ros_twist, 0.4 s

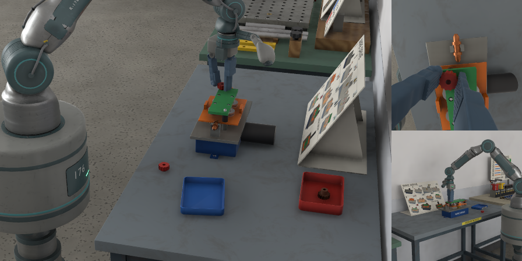R 505 345 143, 1 1 -100, 94 -34 0, 26. Base. Camera 867 -1450 941, -22 86 -46, 97 25 2

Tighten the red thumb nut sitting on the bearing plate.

twist: {linear: {x: -0.003, y: -0.006, z: 0.000}, angular: {x: -0.01, y: 0.00, z: -0.59}}
gripper: {position: 0.040}
cmd_vel: {linear: {x: 0.000, y: 0.000}, angular: {z: 0.000}}
